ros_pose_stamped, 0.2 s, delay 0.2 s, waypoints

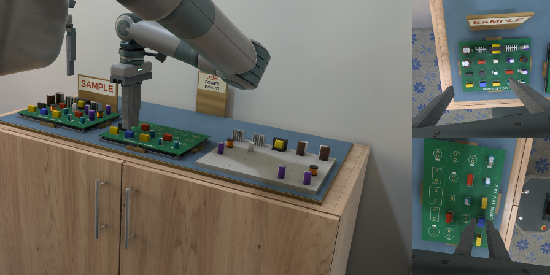R 526 -41 72, 0 0 -100, -100 10 0, 24. L 617 284 169, 0 0 -100, 0 -100 0, 128. Base. Camera -573 -622 446, 90 30 -31, 33 -94 8
right_pose: {position: {x: 0.5258, y: -0.0414, z: 0.0715}, orientation: {x: 0.671, y: -0.741, z: 0.002, w: 0.000}}
right_gripper: {position: 0.0242}
left_pose: {position: {x: 0.6172, y: 0.2842, z: 0.1685}, orientation: {x: 1.000, y: 0.000, z: -0.001, w: 0.001}}
left_gripper: {position: 0.1280}
base: {forward: 0.0000, left: 0.0000, turn_left: 0.000}

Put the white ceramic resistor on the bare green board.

right_pose: {position: {x: 0.5495, y: -0.1236, z: 0.1139}, orientation: {x: 0.671, y: -0.741, z: -0.003, w: 0.002}}
left_pose: {position: {x: 0.6171, y: 0.2838, z: 0.1687}, orientation: {x: 1.000, y: 0.000, z: -0.001, w: 0.000}}
base: {forward: -0.0003, left: -0.0004, turn_left: 0.000}
